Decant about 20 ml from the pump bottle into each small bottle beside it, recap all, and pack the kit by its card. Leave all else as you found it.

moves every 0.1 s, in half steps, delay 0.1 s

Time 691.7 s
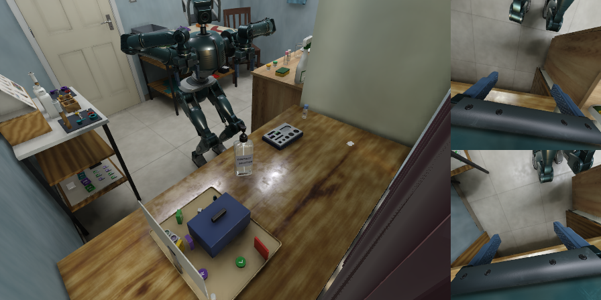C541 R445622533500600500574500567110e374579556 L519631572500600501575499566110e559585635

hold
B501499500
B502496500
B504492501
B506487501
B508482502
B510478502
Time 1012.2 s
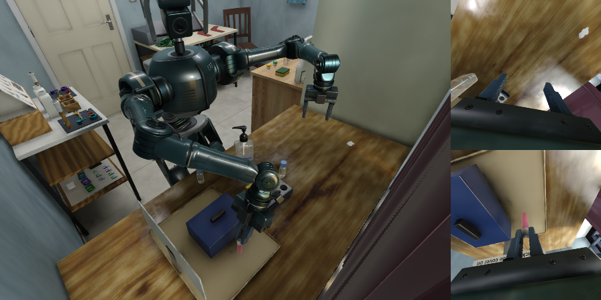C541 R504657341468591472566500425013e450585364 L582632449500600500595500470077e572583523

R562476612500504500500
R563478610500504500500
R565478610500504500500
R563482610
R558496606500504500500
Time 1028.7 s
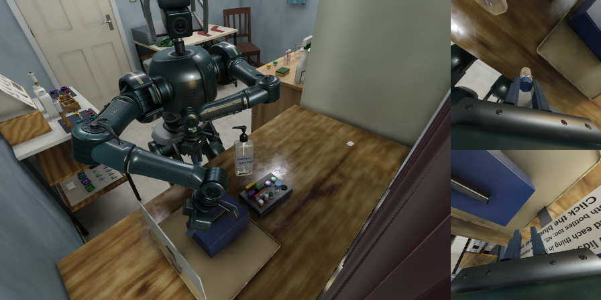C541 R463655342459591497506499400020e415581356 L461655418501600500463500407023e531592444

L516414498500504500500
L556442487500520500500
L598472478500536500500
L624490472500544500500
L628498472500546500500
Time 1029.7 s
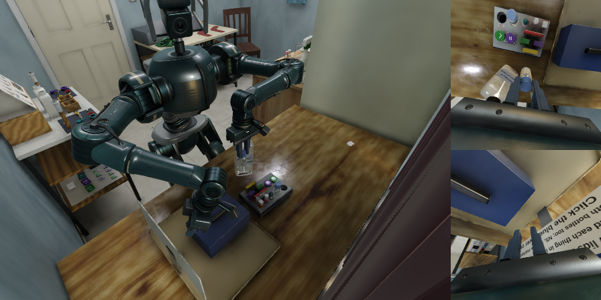C541 R463655342459591497506499400020e415581356 L512642407500600500415500447023e558588467

L627500471501548498500
L625504471499548497500
L620512473498546499500
L589542480498534499500
L554572488500520500500
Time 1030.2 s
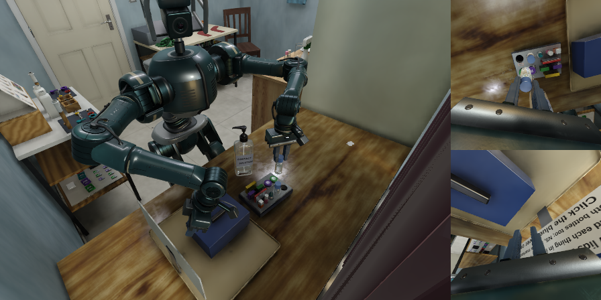C541 R463655342459591497506499400020e415581356 L543645400500600500402500482023e562591473

L524588494
L505580498
L498548499
hold
L500500500
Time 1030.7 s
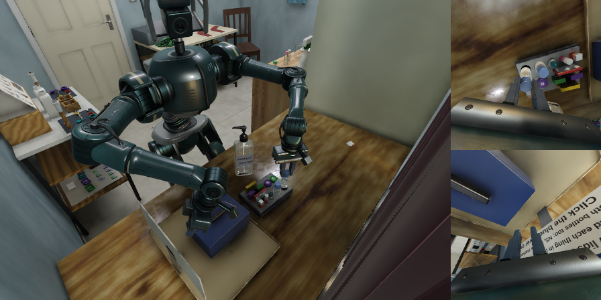C541 R463655342459591497506499400020e415581356 L546661399500600500401500486023e562599472

hold
L500500500
L501502498
L501504496
L501506496
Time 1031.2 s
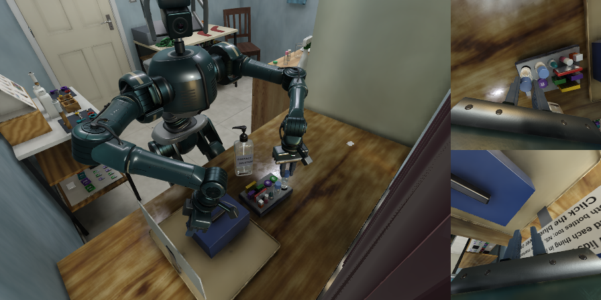C541 R463655342459591497506499400020e415581356 L546661399500600500401500486023e562599472

L501510498
L500512500
L500512500
L500512500
L500512500
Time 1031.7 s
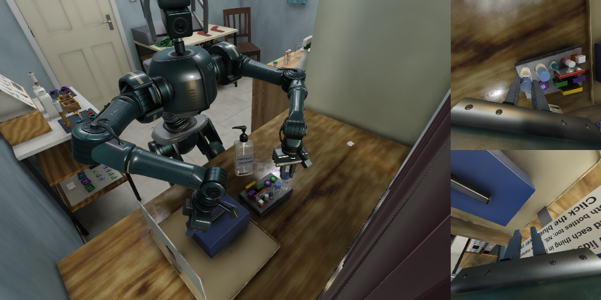C541 R463655342459591497506499400020e415581356 L546664399500600500401500486023e561600472

L502514501
L500500500
hold
hold
hold
